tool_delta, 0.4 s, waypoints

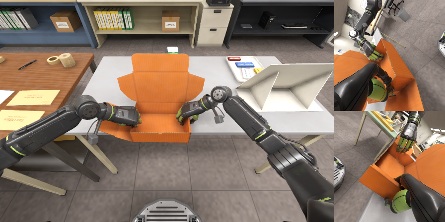R 99 564 396, -3 100 6, -100 -4 3, 18, tips 16 37 123, 21 69 125, 4 72 125, -12 70 121, -27 70 109. L -149 520 354, 1 94 35, -100 2 -3, 0, tips 15 -38 123, 20 -49 124, 7 -50 125, -12 -48 121, -27 -49 110. Base. Head 0 50. Camera 1364, 0 77 64, 100 0 0

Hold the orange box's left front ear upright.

R499500500500500500482t505533483i499477492m500488497r501493499l500496500 L502501508499501500500t507464480i499518490m499510495r501504498l500500500 B500500500 E501500
